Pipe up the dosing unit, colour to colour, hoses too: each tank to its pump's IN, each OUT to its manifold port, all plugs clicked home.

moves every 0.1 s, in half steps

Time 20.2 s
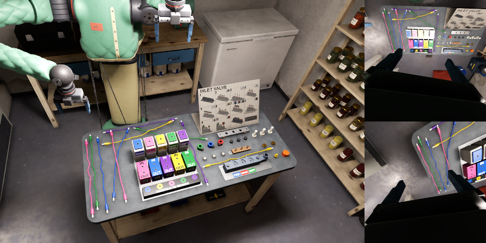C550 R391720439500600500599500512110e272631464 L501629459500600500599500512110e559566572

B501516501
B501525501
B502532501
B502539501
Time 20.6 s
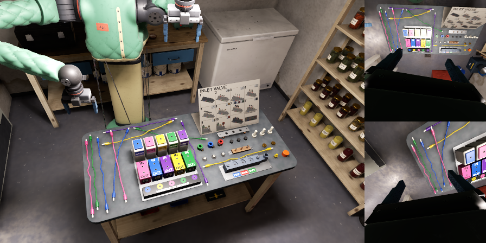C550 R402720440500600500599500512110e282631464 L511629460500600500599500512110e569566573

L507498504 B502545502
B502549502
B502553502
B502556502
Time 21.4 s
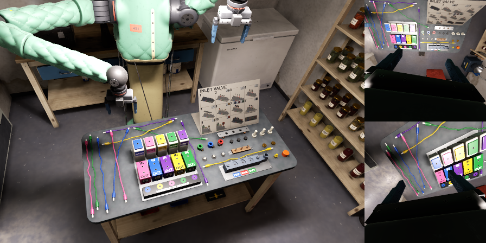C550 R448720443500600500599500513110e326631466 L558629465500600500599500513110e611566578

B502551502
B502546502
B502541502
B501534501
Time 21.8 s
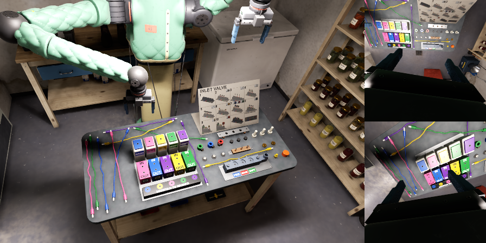C550 R468720445500600500599500514110e345631467 L577629467500600500599500514110e630566581

B501527501
B501519501
B501512501
hold
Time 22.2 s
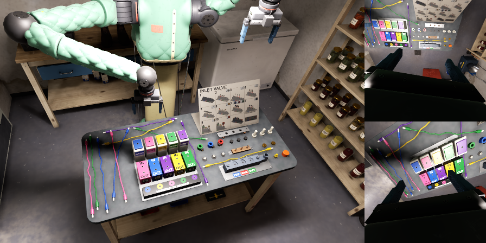C550 R475720446500600500599500514110e354631468 L584629468500600500599500514110e639565582

hold
hold
hold
hold
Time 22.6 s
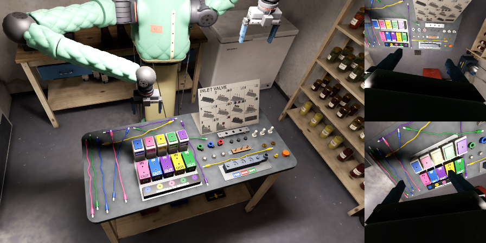C550 R474720446500600500599500514110e355631468 L583629468500600500599500514110e639566582

hold
R501498503
hold
L500498500497500501500
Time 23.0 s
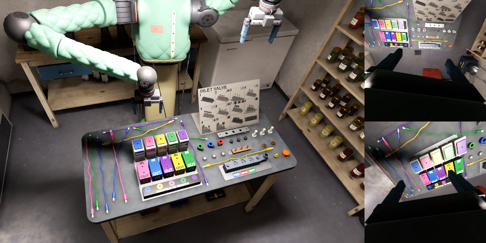C550 R475720446500600500599500514110e355631468 L584629468500600500599500514110e640566582

L503496499496498499500
L510496499493498500500
L516496498491498499500e502502497
L524498497490496501500e504504501
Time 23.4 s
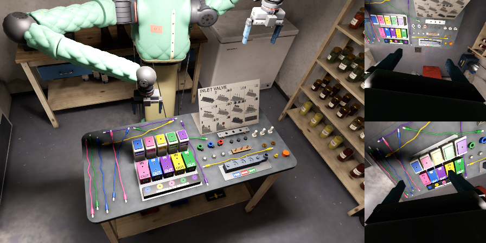C550 R474720446500600500599500514110e355631468 L587629467500600495599501515110e641567584

L527498496487496501500e507506504
L530500494484496502500e512512508
L533498493483496501500e512512510
L537498491481494500500e514514512
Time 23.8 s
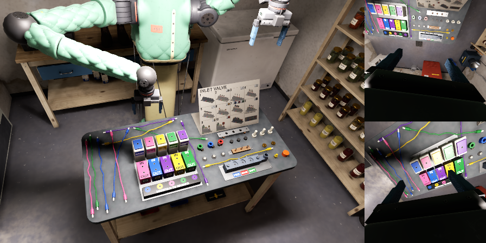C550 R475720446500600500599500514110e355631468 L594630465499599484598504518110e644570590

L540498490480494501500e516518515
L543498490477494502500e518522517
L545496489477494502500e518522519
L547498490476494501500e520524520
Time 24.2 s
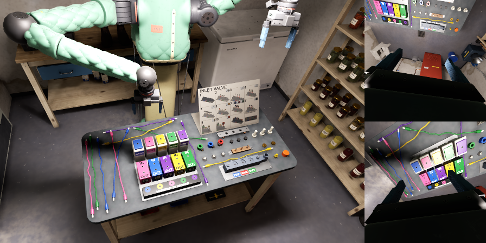C550 R475720446500600500599500514110e355631468 L604630462499595469597508521110e649575597

L548498489473496501500e523530523
L548498489473496501500e525534524
L551496488470496502500e526538526
L549496487469496504500e526540526
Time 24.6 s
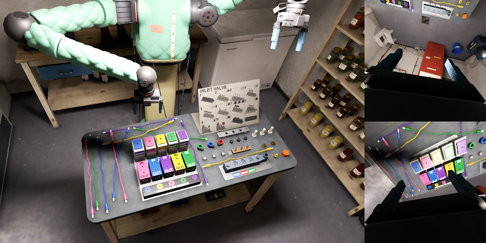C550 R475720446500600500599500514110e355631468 L614630459498587450597514522110e654583606

L547496488467498502500e528544526
L542498487467500502500e528546523
L539498488467500502500e528552523
L537498488466502504500e527556520
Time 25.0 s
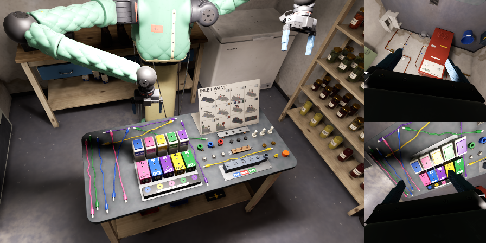C550 R475720446500600500599500514110e355631468 L624630456496573432596521518110e661594614

L529496488465504503500e530560517
L522494488465504503500e529562514
L515494488463506505500e529566510
L508494488462508504500e527568506
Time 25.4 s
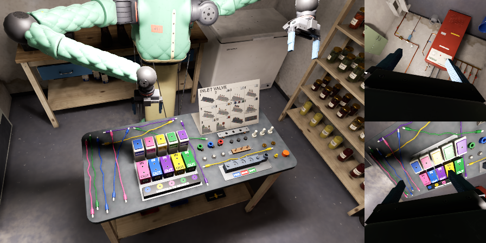C550 R475720446500600500599500514110e355631468 L629630452491553416596528507110e667608620

L500494488461508505500e528572501
L495494489462508506500e526570498
L492494490462508506500e523568494
L488494492464510507500e521566490
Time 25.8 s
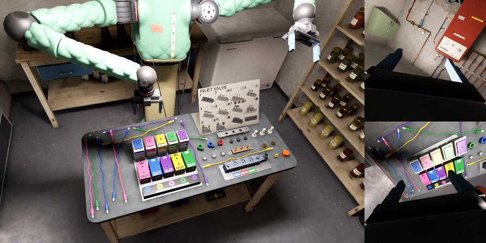C550 R475720446500600500599500514110e354631468 L628630449484529406595532494110e671622623

L483496496465512506500e520570487
L482494498465514503500e521574483
L478494497463518495500e523578477
L473494497462520489500e521576468
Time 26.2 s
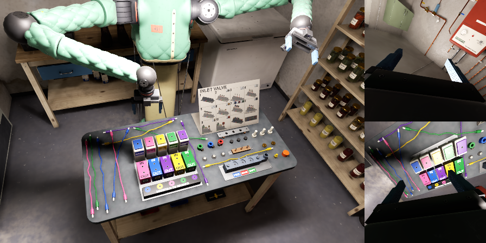C550 R475720446500600500599500514110e354631468 L625629448473505404593528475110e674634623

L468498498461522484500
L458504501464524481500
L446510505464528479500e515564459
L437516509465530477500e514562457
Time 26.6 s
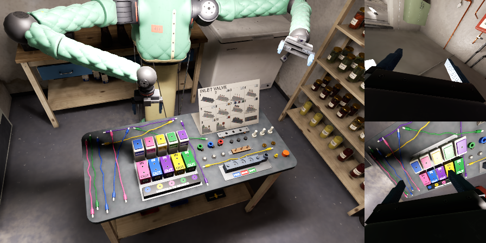C550 R475720446500600500599500514110e354631468 L617631447455485412589506454110e677647618

L429522513468530476500e511560450
L421530515470532473500e510558444
L416540519473536472500
L412546521474538471500
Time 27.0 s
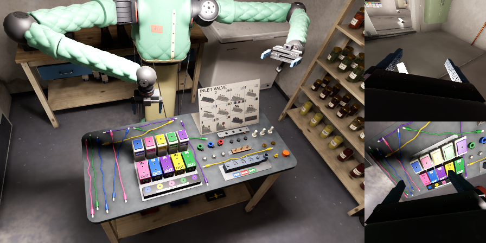C550 R475720446500600500599500514110e354631468 L603636449436479426577483438110e679657610

Re509502494 L410554524477538470500e505552434
L410558527478538469500e505542434
L400570535476544463500e502538425
L393586539477550459500e499540413
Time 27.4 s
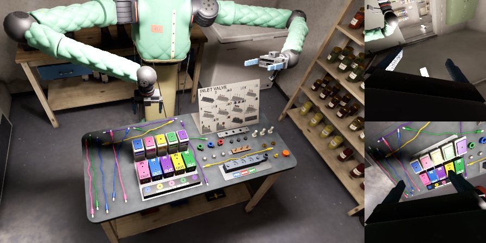C550 R475720446500600500599500514110e354631468 L584650455413487452548455425110e679664601

L402590536481548459500e499534418
L423584533486542462500e496524426
L433586537488540461500e493518426
L443586536488540461500e494510429
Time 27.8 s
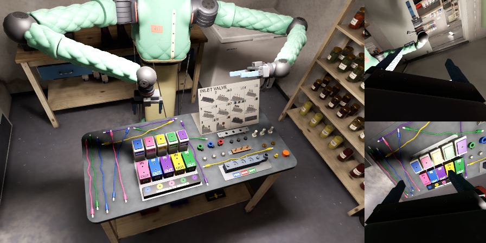C550 R475720445500600500599500514110e354631468 L569668461402509480510439421110e679668588

L451588535490540460500e492508425
L462584532492536461500e490506429
L470586531493536460500e490502431
L481582526494534458500e488496430
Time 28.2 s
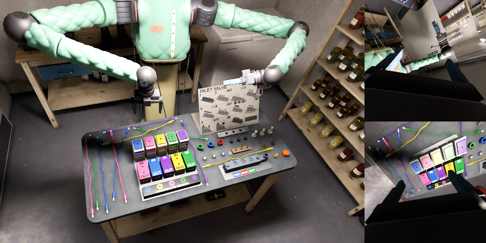C550 R475720446500600500599500514110e355631468 L563684467405531502478436426110e678668576

L490578522494532458500e487490432
L498574521496530459500e487488436
L505568518498528460500e488488442
L511562517498526460500e485488440
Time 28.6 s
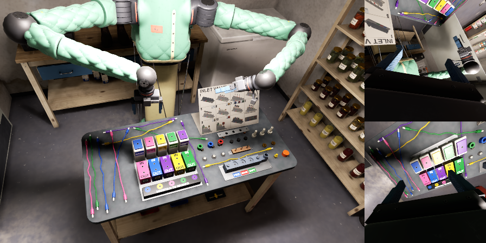C550 R475720446500600500599500514110e354631468 L563702471423559521442447437110e676666566

L518558512496524462500e486486445
L523552508496522462500e485486447
L526542505498520463500e487484451
L527536503499518466500e485482450
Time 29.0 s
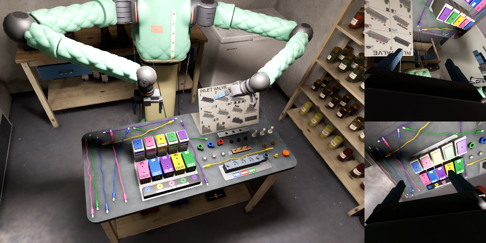C550 R475720446500600500599500514110e355631468 L568713472445577531422465449110e674662558

L528532501499516468500e485482457
L529526500498516470500e488484461
L529522500498514470500e486484460
L529518500499512473500e487484465
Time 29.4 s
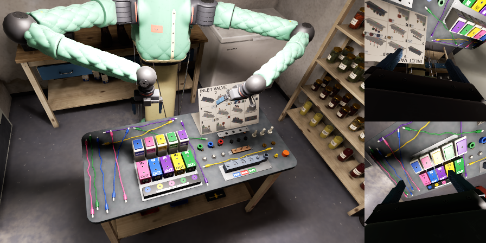C550 R475720446500600500599500514110e355630468 L574719471465587535411481458110e672658552

L526512498499510476500
L524510497500508478500
L519504496498506482500
L517504499498506484500
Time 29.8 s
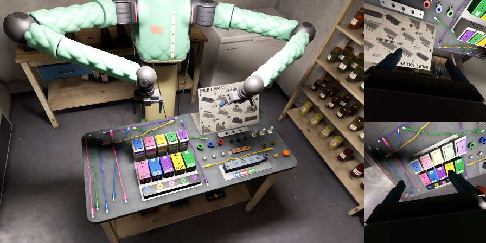C550 R475720446500600500599500514110e354631468 L580721470480591536407494463110e671656549

L514502500499506487500e491486477
L510500499499504490500e491490477
L504498501500502493500e493496481
hold
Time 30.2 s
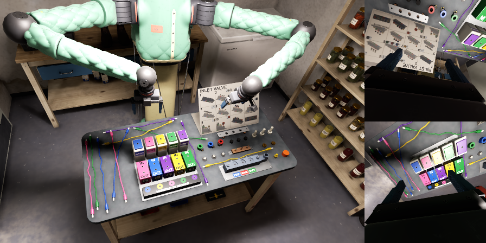C550 R475720446500600500599500514110e355630468 L582722470486592536406500465110e670654547

L499498502
hold
hold
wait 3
L495494504
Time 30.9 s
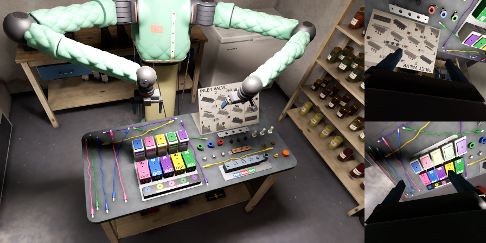C550 R475720446500600500599500514110e355631468 L582722470486592536406500465110e670654547

hold
L495494504
hold
L498496503
R496498499500500500460 L495496504500500500460
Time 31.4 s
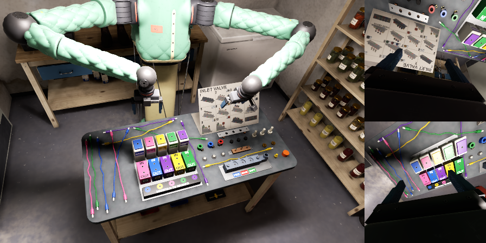C550 R475720446500600500599500514110e355631468 L582721470486592536406500465110e670654547

R486498481498500499460 L478496512500500500460
R474498459496498499460 L455498521502500501460
R459496432494496498460 L424498532504500501460
R452496413491496499460 L400496539506500502460e471496438
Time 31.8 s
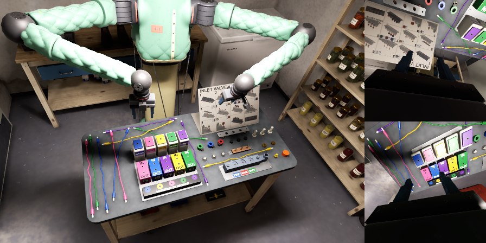C550 R469720435500600497599500516070e351632470 L571722475486591538406500465052e669655544

R452498409489496498460 L387496541506500502464e467494430
R458498410489494498464e494510501 L387496538508500503500e460498423
R465498419489494498500e501510498 L389498535508500503500e457506416
R470494423488496500500e503508495 L388496532507500504500e449504414
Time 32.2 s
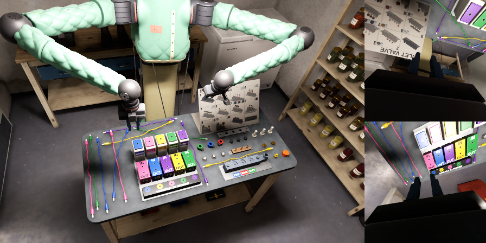C550 R461720417502600490598500519026e348633472 L548721482485589542406501465026e662653530

R472498426488496500500e504514493 L385498530507500504500e442506409
R477496430489496498500e508512491 L384498524507500504500e435506407
R480496436489496498500 L383498521506500502500
R482498440489496498500 L383498518506500502500
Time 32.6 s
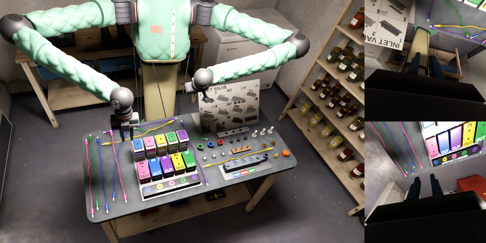C550 R457720402503599484598500522026e347635472 L525722486484587547406501465026e650653513

R484498444489496498500 L382496516507500504500
R486496445489496498500 L382496511507500504500
R490494450489494498500 L384498510507500504500e410510415
R492496454491496496500 L386498506505498503500e402512419
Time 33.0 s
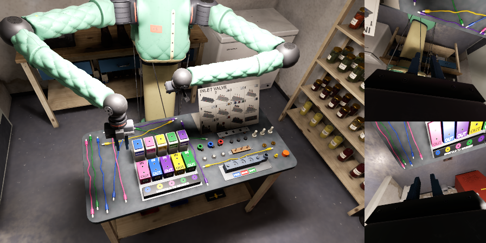C550 R454720391506597477597500526026e347636471 L500721488482584551406500466026e633655495

R495496461489496498500 L386498502505498503500e401516425
R495500463489496498500e515514488 L386500499505500503500
R498496467491496499500 L388498496507500504500
R498498467492496497500 L389502494507500504500
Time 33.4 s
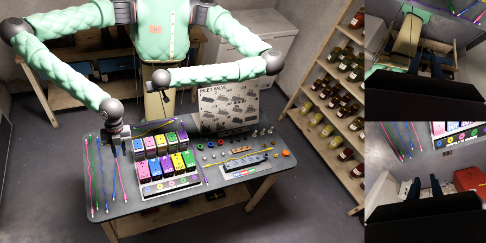C550 R452720383508596472596500528026e347637471 L476722487480581555406500466026e612656480

R498510474492496497500 L390512492505498503500
R499510476489496498500 L391512488505498503500
R499516480489496498500 L390516485505500503500
R498520482489496498500 L391520483505500503500
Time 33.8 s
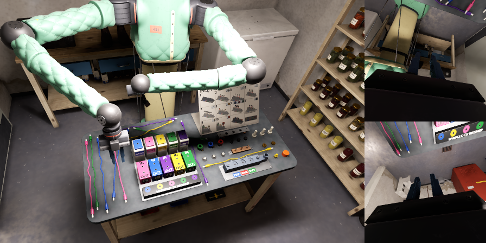C550 R452724377511593466595500531026e347640470 L453725484479579558406500466026e591662470

R497526486491496496500 L393526480505500503500
R499530487491496496500 L394532478508500503500
R498540492491496496500 L398540476508498503500
R497548493489498498500 L404546475505498503500
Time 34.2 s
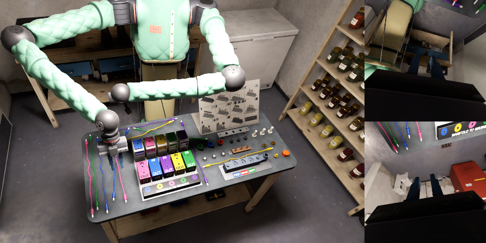C550 R451731374514591460594500533026e346644470 L432733478478575562406501465026e570670464

R498560496489498498500e510538488 L409556474505500503500
R498568499491496496500e509538489 L419566473505500503500
R500584500492496497500 L435584479505498503500
R499596502492498497500 L455596485503498502500
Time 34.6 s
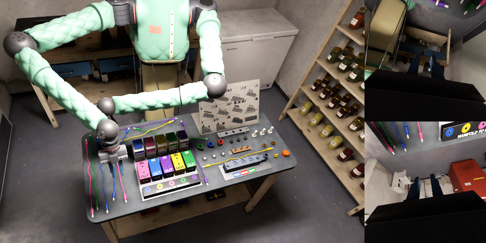C550 R450747373517588455594500535026e346651470 L415748473476572565406501465026e552682463

R501606503 L478602493503500502500
R501614503496500499500 L494608498
R502614504e533566479 L504610501e480548513
R502612504e535566480 L505608503e475570520
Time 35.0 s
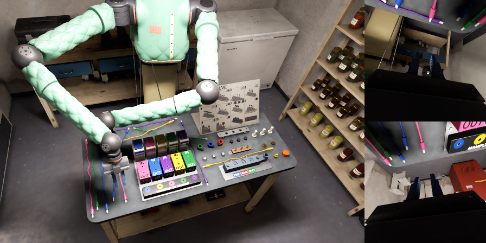C550 R450768373517587453594500535026e349663467 L414767472476571567406501465026e546694465

R502602504e538562479 L503600502
R501592506 L502590504
R499574504 L502570501
R501556503 L501554503
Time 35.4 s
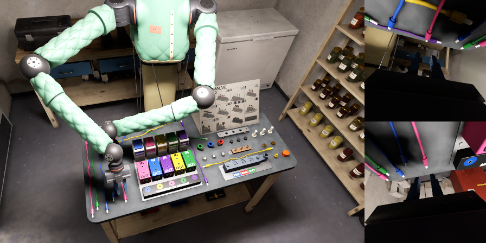C550 R449789373517587453594500535026e353674465 L414788472476571567406501466026e542706469

R503534502 L502532501
R502520504 L503518502
R501504503 L503506502
R502500504 L502502504
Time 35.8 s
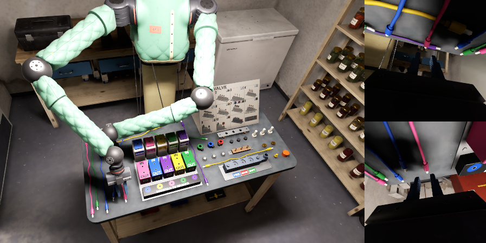C550 R449793373517587453594500535026e355677465 L414792472476571566406501465026e541709470

hold
hold
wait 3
R501494506 L504496501
R503494507 L506496502
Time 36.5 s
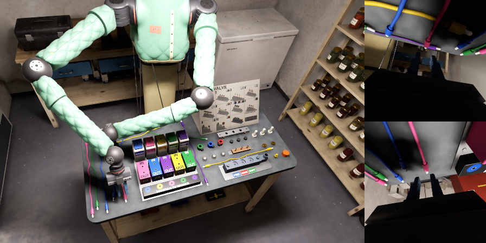C550 R450793373517587453594500535026e355677465 L414792472476571566406501465026e542709470

hold
hold
hold
R507512504500502500500 L503510502
R511526505 L504524501
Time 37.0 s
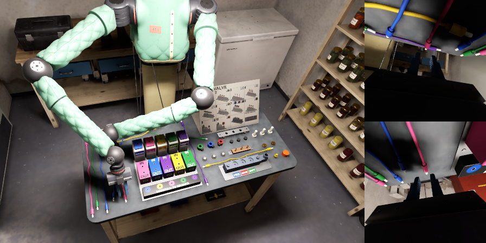C550 R450794373517587453594500535026e355678465 L414792472476571566406501465026e542709470

R509534504500502500500 L504532501
R505530503 L504530501
R502524504 L503526502
R502520504 L502520504
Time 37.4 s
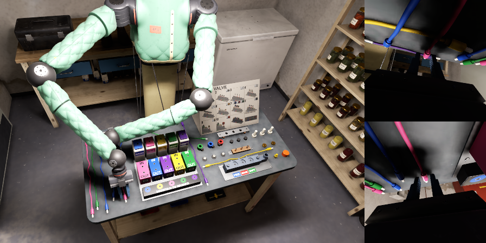C550 R451801374517587453594500534026e357683464 L415800472476571566406501465026e541713472

R501510503 L499512504
R501504503 L501504503
hold
hold
R502498504500500500474 L502498501500500500474
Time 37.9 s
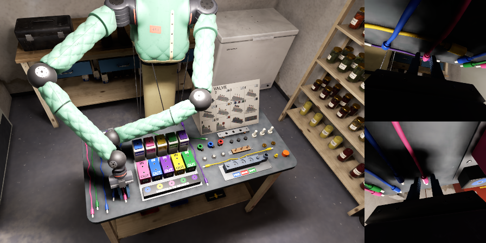C550 R451803374517587453594500534026e358684464 L415801472476571566406501465026e540714472

hold
hold
R501496503
hold
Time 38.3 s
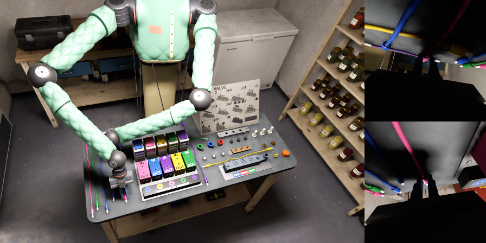C550 R451803374517587453594500534013e358684464 L415801472476571566406501465013e540714472

hold
hold
R501478506 L502472501
R500456507 L504442498
R499432509503500502500e500458493 L505412496496500499500
